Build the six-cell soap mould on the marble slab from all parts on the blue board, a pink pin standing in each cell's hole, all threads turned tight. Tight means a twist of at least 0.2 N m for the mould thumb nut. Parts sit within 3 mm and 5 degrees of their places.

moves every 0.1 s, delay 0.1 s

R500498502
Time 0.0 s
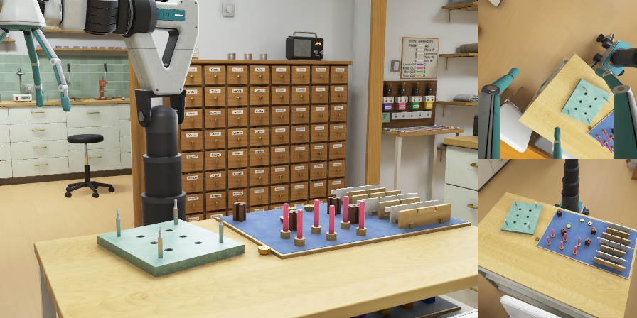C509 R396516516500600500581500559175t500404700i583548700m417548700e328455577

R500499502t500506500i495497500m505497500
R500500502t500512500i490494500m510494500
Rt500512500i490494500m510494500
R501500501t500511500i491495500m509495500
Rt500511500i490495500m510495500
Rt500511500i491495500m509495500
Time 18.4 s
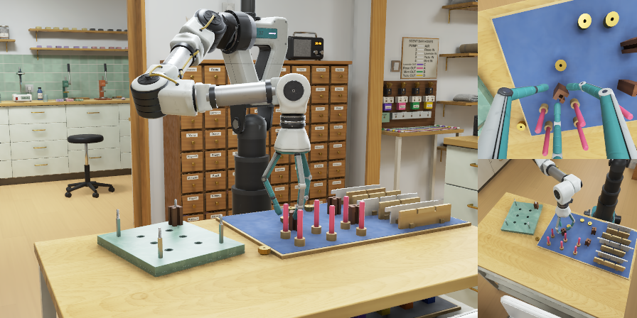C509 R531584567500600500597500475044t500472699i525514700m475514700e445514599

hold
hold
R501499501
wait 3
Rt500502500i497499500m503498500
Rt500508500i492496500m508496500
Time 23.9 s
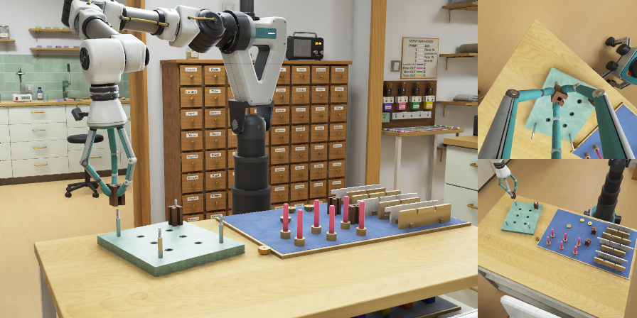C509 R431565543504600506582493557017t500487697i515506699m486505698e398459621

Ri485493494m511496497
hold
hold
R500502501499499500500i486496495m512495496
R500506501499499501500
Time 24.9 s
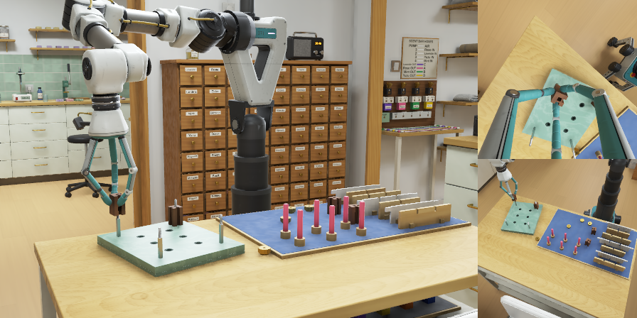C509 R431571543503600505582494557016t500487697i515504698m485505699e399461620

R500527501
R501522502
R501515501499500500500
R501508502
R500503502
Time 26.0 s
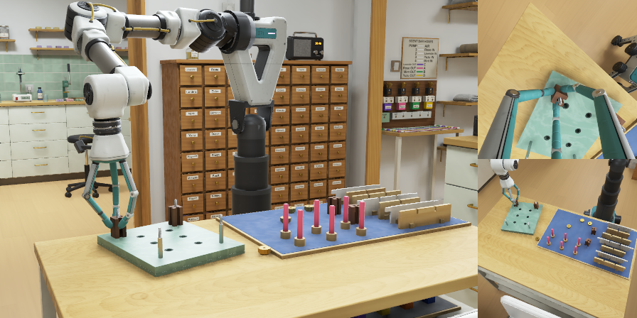C509 R431583543504600505582494557016t500487697i515505698m485505699e400467618

Rt500499500i501500500m499500500
Rt500498500i501500500m498500500
R500498499t500497500i500501499m497500500
R500496500t500497500i500501499m496500500
R500491500t500494501i503504500m492503501
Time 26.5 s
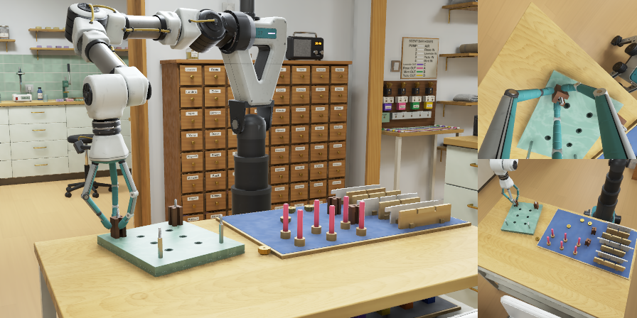C509 R431583542503600505582494558021t500485698i518506699m486507698e400468617

R501483500t500490501i508508500m487506501
R503470502t500490501i508509501m490507501
R508460505t500493501i504505501m496504501
R524459512i500501501
R540466520500498500500m502500500
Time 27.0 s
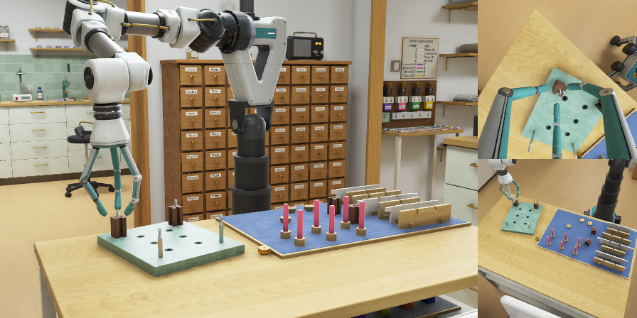C509 R432573542503600504582495557045t500473699i526515700m474514700e399464619

R552477525500488500500t500499500
R554486526500476500500
R557493527500464500500
R561497529500458500500
R566499531499458500500
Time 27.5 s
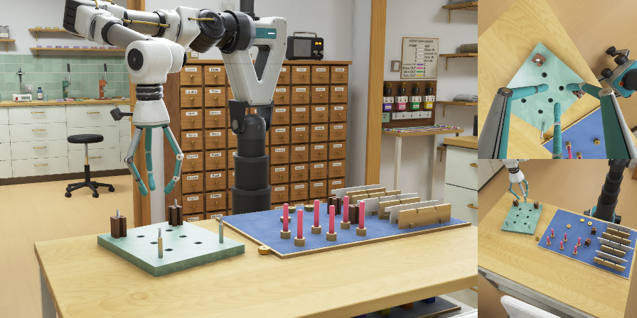C509 R454565553501600505561495579044t500472699i525514700m475514700e399462619

R569501533499462500500
R571502533499465500500e519540481
R572502533499467500500e526544478
R572502533499467499500e530545478
R571502534499467499500
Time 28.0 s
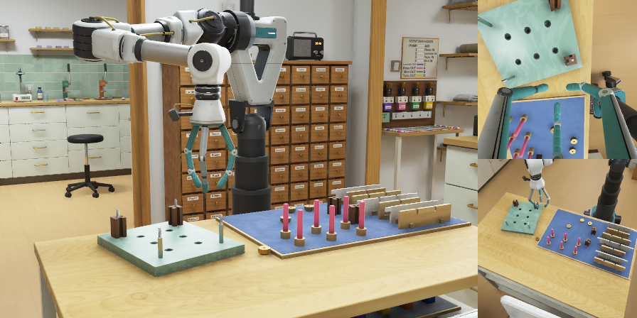C509 R485566566499600503508497600044t500472699i525514700m475514700e406478612

R571502534499467499500
R571502534499467500500
R571502534499468500500
R571502534500467500500
R571502533500465499500
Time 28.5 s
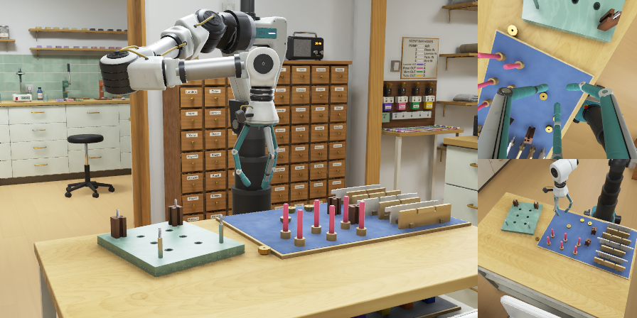C509 R516567580498600501459498591044t500472699i525514700m475514700e426499602

R569503533500462499500
R564503530499457498500
R558503528499454498500
R556505527499464498500e548504490
R555508527500479499500e548500491
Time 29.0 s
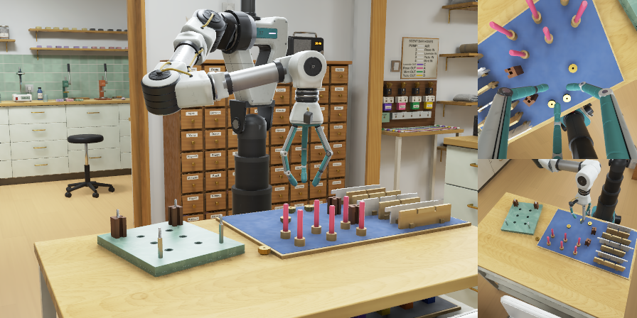C509 R544569593499600500413499550044t500472699i525514700m475514700e453511595

R548512523500492499500e543502495
R537516518
R522518512
R510517506
R502511502
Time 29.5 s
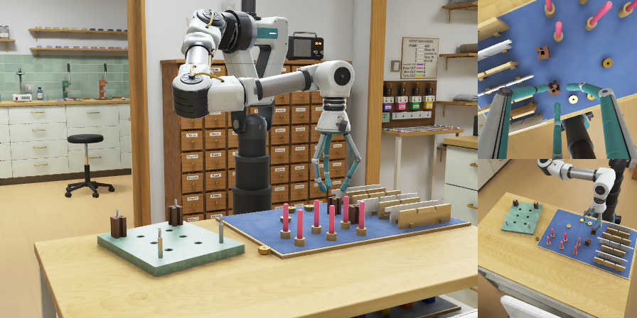C509 R562576601500600500408500539044t500472699i525514700m475514700e471514594

R500506502
hold
hold
R500499501
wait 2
R500502501
R499506501
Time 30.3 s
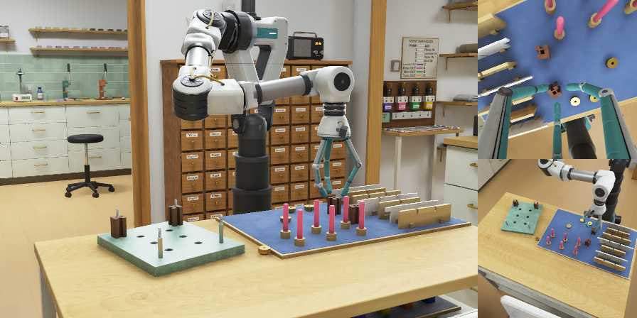C509 R562578601500600500408500540044t500472699i525514700m475514700e471515595

R499512500
R499515500
R500514501
R501511502
R501506502
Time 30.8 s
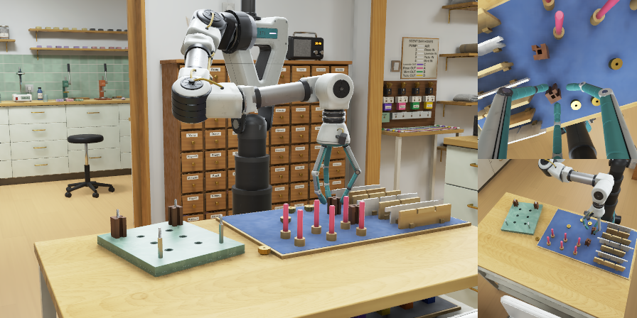C509 R561583601500600500408500540044t500472699i525514700m475514700e470517596

R500503501
hold
R500500501
hold
hold
hold
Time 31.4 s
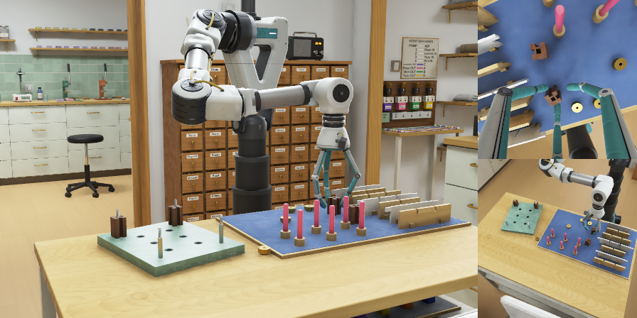C509 R562586601500600500408500540044t500472699i525514700m475514700e470517596

Rt500502500i497498500m503499500
Rt500508500i492496500m508496500
Rt500511500i489494500m511494500
Rt500511500i489494500m511494500
Rt500507500i499499499m505497499
Rt500502498i497498498m504495497
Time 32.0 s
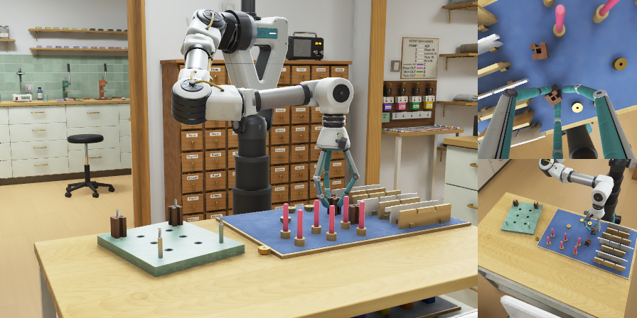C509 R562586601500600500408500540024t500481700i514508700m484511700e470518596

Rt500506497i493496496m509491495
Rt500508496i489493495m513489494
R500498501t500510497i492495497m511490496
R500494501t500511497i493497498m511490496
R500487501t500509498i494498499m510490496
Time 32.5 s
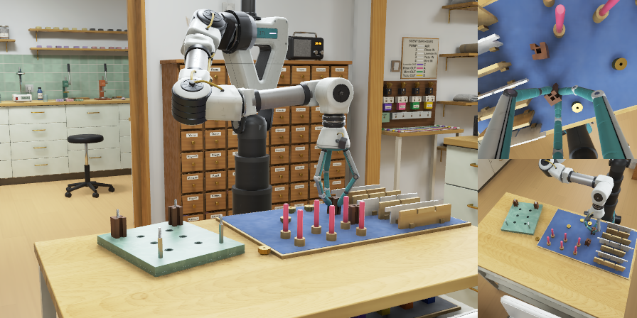C509 R562586601500600500408500540016t500482698i508504696m487510698e470518596

R500477501m510489496
R500470502
R500470502
R500476501
R500485501
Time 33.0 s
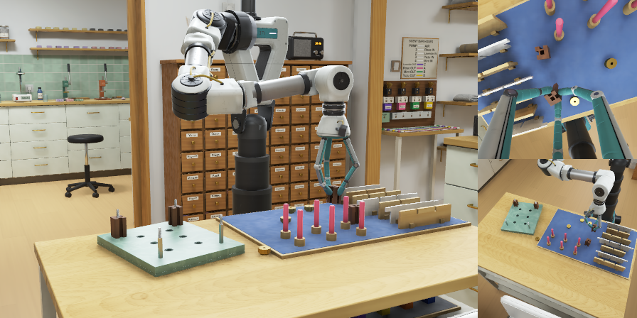C509 R562577601501600500408501540016t500482699i508504697m486510699e470514594

Rm510488495
hold
R501498501
hold
hold
R495498497500504500500
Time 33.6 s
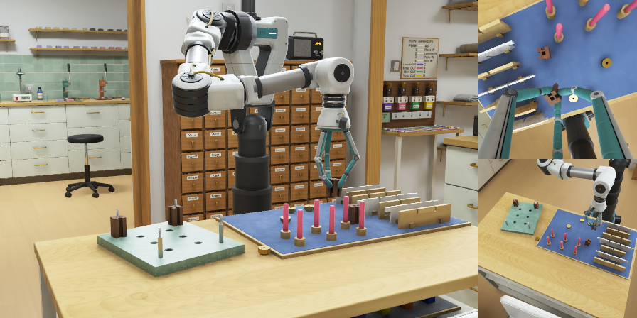C509 R562573601500600500408500540016t500482699i507504697m486509699e471513593

R489497491500510500500t500510497m510488495
R477495480500520500500
R467493470500530499500
R456491460500540499500
R448490454500546499500m509487495
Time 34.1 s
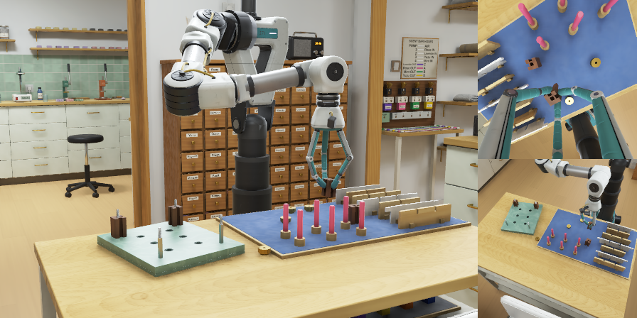C509 R555572595501600500418501557016t500482699i507504697m486509699e464512593

R444489450500550499500
R444489449500551499500
R444488450499552499500
R445488449499552499500i497498498
R444488450498552499500
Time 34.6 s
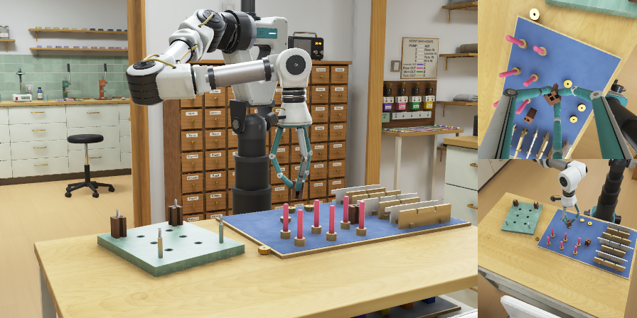C509 R532568573503600499479501598016t500482699i507504697m485508699e441505596

R444488449498551499500
R444489450498551499500
R444488449498551499500
R445488449498552500500
R445488449498552500500
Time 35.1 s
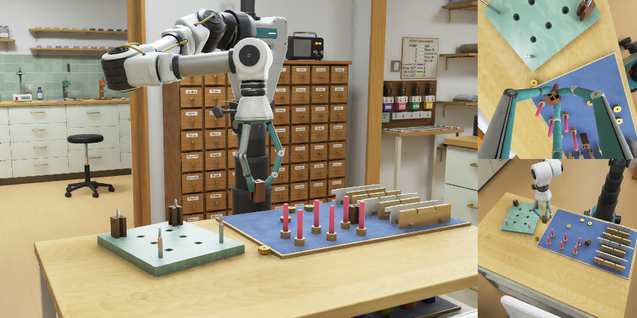C509 R507563550502600495554503584016t500482699i507503696m485508699e426496600

R448489452498551500500i498499499
R452490456497551500500
R459491462497551501500
R465493468498552501500
R472494473498551501500
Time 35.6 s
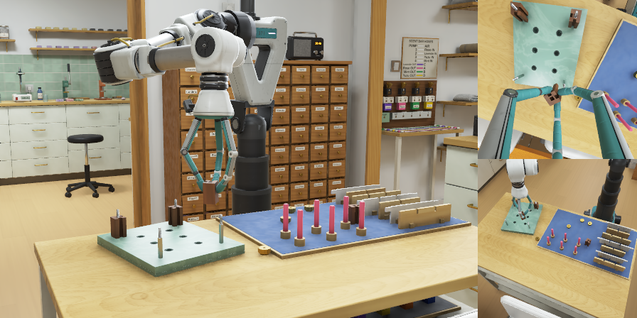C509 R484559528498600492598504520016t500482699i507503696m485508699e423493601

R474496476498547502500
R470497472498532502500
R465499469499516501500i498500500
R466504471
R474511478
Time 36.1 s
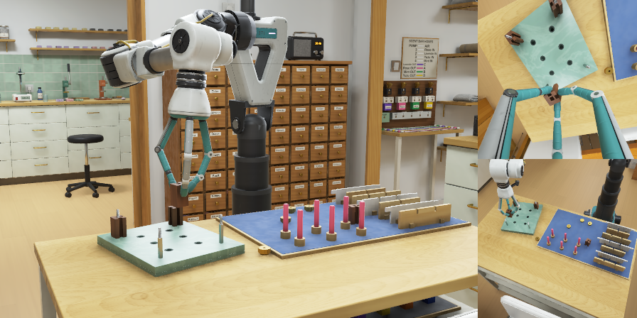C509 R470558515492599494592505462016t500482699i507503696m485508699e428495598

R486515488
R494515495
R499510500
R500505502
hold
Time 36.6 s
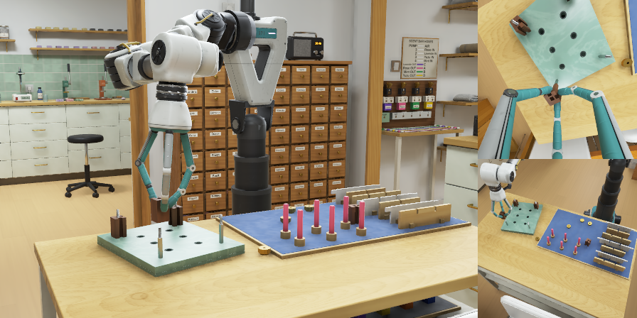C509 R463564508492600494592505461016t500482699i507504696m485509699e431496597

hold
hold
R500502502
R500505502499498501500
R500508502
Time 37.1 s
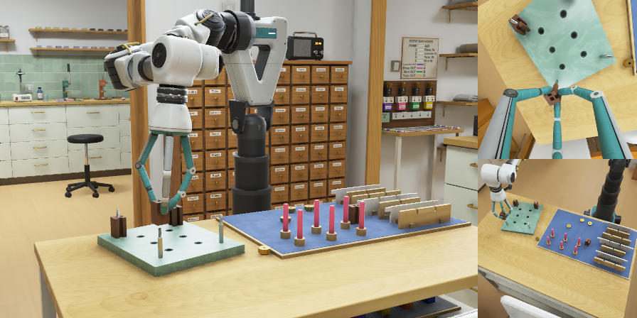C509 R463566509492599494592505462016t500482699i507504696m485509699e431496598

R500509502
R500512502
R500516502
R500520502t499510497i499500500
R500523502
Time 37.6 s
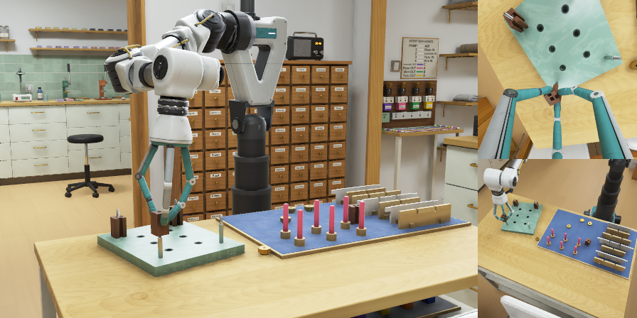C509 R463572509491599493593506463016t500482699i507504696m485509699e431498598

R500524502
R500523502
R500518502
R500512501
R500506501
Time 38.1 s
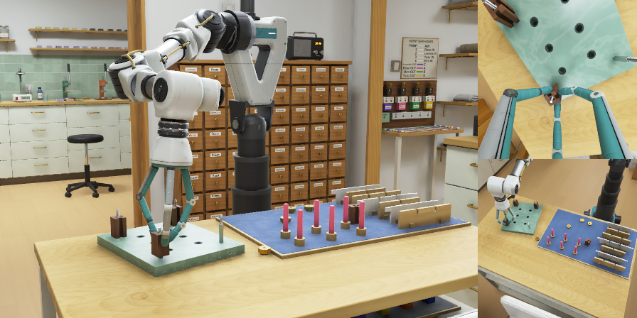C509 R463582509491599493593506463017t500482699i508504697m485509699e433502599

R501502502
R500500502
hold
hold
R501499504t500505499i499500500m505494498
R501499506t500499500i500499500m500499500
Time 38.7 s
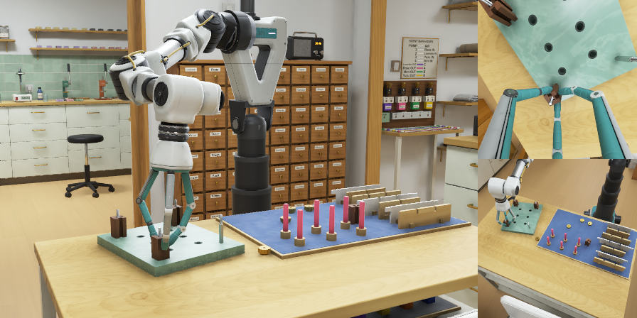C509 R463583509491599493593506463017t500482699i508504697m485509699e433503599

Ri501501500m499500500
Rt500498500i502501500m499500500
R501497503t500498500i503502500m500500499
R500495502t500498500i503502500m499500499
R500490502t500491500i512507501m494504499
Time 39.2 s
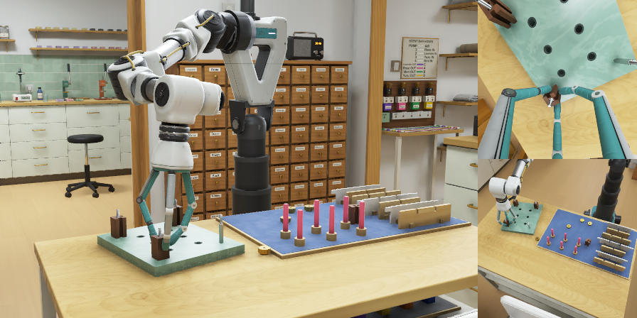C509 R463583510491599493593506463023t500478699i510505697m481511699e432503600

R500483502t500492500i512508502m493504500
R503474503t500496500i510507502
R507469506i505503502m498501501e497488497
R520471515i503501501
R535476525m501499500
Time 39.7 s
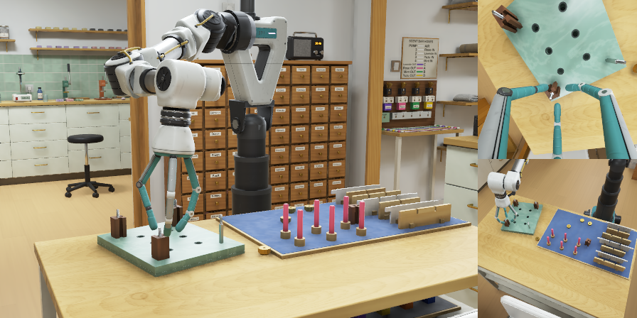C509 R464575511491599493593506463044t500472699i523514699m475515699e430500599

R551483535501494499500
R559487540502489499500
R564490543502485498500
R566492545502485498500
R566494545502486498500
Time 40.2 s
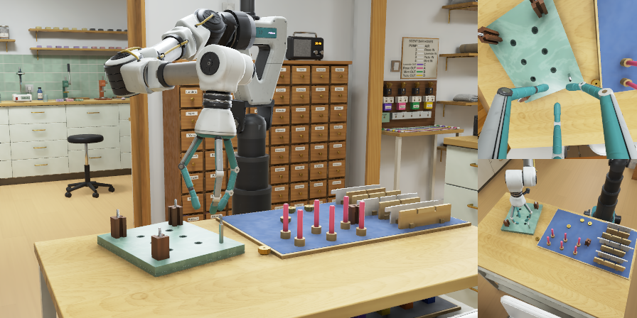C509 R488568526493600493597505475043t500472699i524514700m475514699e430500599

R566494545503487498500
R566495544503488498500
R567494544502489498500
R567494544502489499500
R566494545502489499500e539512492
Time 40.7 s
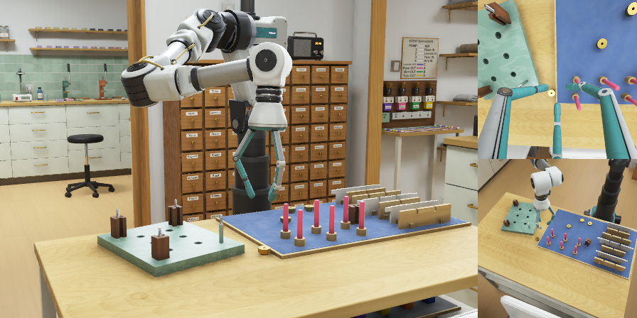C509 R517566545497600495600503494043t500472699i524514700m475514699e441506597

R566495545502488499500e539503489
R566495544502488499500e540499489
R566496544503485498500e542497489
R566499544503484498500e545495490
R565505544503486499500e547499494
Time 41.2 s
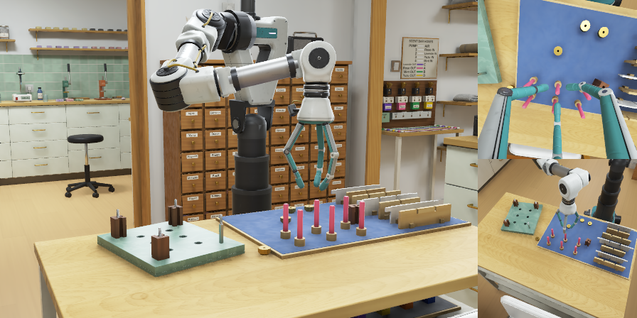C509 R546565564499600498599502514043t500472699i524514700m475514699e459509593

R562511542502490499500e549507500
R550521534
R536528525
R519528514
R508523506
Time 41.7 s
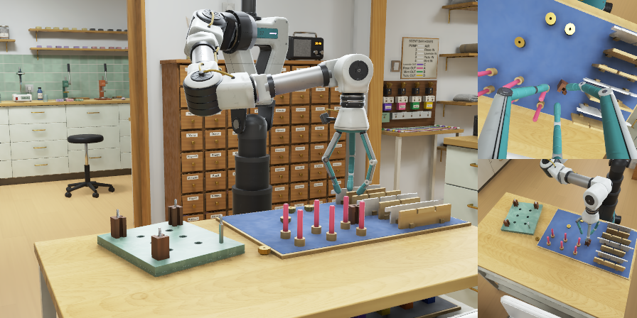C509 R569573579499600500597501525043t500472699i524514700m475514699e479512593

R501513502
R499507501
hold
hold
hold
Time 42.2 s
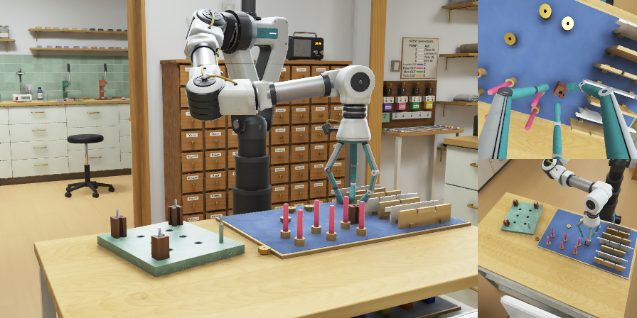C509 R570578580500600500597500525043t500472699i524514700m475514699e480515595

R500501502500499500500
R500505502
R500512502
R500516501
R500515501
R500511501
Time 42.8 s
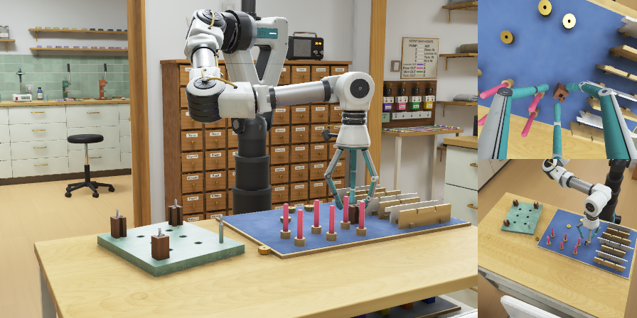C509 R570583580500600500597500526043t500472699i524514700m475514699e480516595

R500506502
R500503502
hold
hold
hold
Rt500501500i497499500m502499500
